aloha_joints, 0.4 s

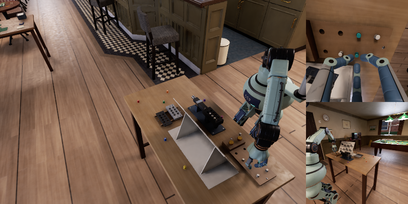R joints -41 50 71 -6 54 -23, 451 416 58, 0 0 -100, 39 92 0, 19, tips 0 -17 147, 15 9 146, -15 9 147. Torso joints 277. Base. Camera 1058 739 1003, -24 -70 -67, -92 39 -8
[-0.722, 0.868, 1.233, -0.108, 0.939, -0.393, 0.13, 0.000, -0.017, 0.147, 0.015, 0.009, 0.146, -0.015, 0.009, 0.147, 0.277, 0.000, 0.000, 0.000]

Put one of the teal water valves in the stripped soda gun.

[-0.719, 0.897, 1.233, -0.117, 0.907, -0.388, 0.13, 0.000, -0.017, 0.147, 0.015, 0.009, 0.146, -0.014, 0.009, 0.147, 0.277, 0.000, 0.000, 0.000]
